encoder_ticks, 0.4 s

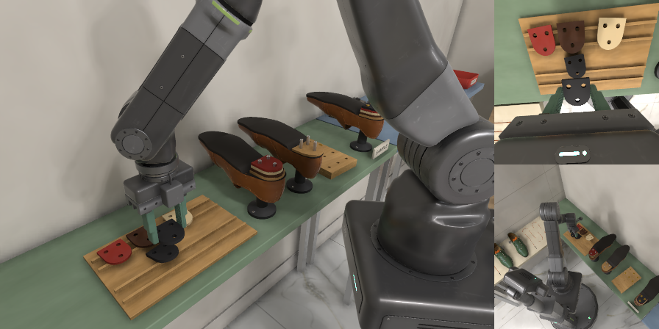R joints -9 43 98 0 39 47, 510 3 101, 0 1 -100, -63 -78 -1, 50. Torso joints 508. Camera 305 464 519, 10 -86 -50, -99 -12 0
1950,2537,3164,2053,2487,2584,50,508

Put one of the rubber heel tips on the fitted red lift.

2049,2432,3263,2050,2497,2486,40,508
